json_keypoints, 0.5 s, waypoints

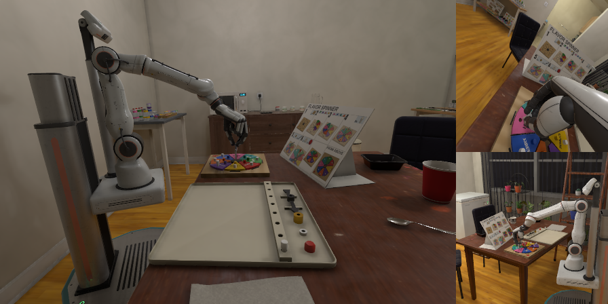R 553 -37 95, 0 -1 -100, 89 -45 0, 3, tips 22 53 176, 33 77 178, 9 77 179, -14 61 80, -31 60 72. Base. Camera 214 -1045 336, 27 93 -26, 96 -29 -4
{"arm": {"points": [552.8, -35.7, 214.9, 542.4, -32.0, 94.9, 562.7, -42.2, 95.0], "thumb": [21.6, 53.1, 176.3], "index": [33.1, 76.6, 177.6], "middle": [8.6, 77.5, 178.8], "ring": [-14.0, 61.0, 79.6], "little": [-31.0, 59.5, 72.5]}, "base": [0.0, 0.0, 0.000]}

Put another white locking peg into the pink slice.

{"arm": {"points": [553.1, -32.9, 201.0, 544.4, -28.4, 81.0, 562.2, -37.5, 81.1], "thumb": [19.6, 59.1, 174.3], "index": [33.4, 75.3, 177.3], "middle": [8.8, 70.7, 176.1], "ring": [-14.2, 61.4, 79.3], "little": [-30.0, 58.6, 72.9]}}
